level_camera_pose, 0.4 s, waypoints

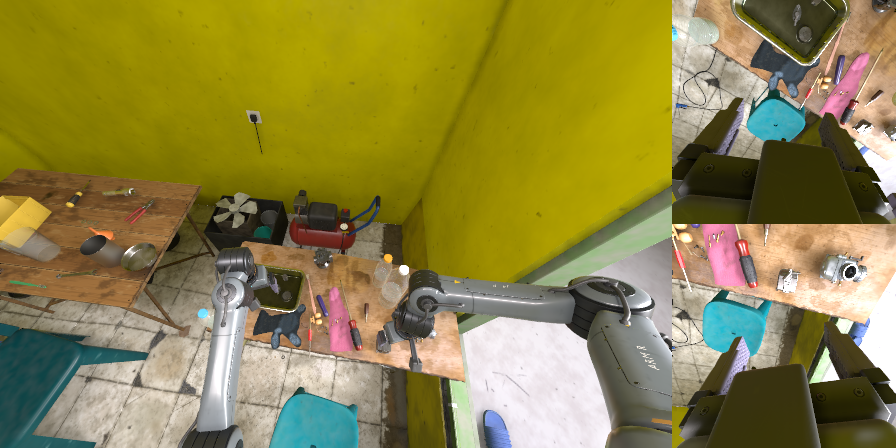R 181 796 140, 0 100 0, 97 0 25, 94. L -241 751 260, 0 100 0, 97 0 25, 94. Base. Camera 1800, 0 83 57, 100 0 0
R545699285500600500597500525094 L440688315500600500597500525094 B500500500

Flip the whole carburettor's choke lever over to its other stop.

B506494525
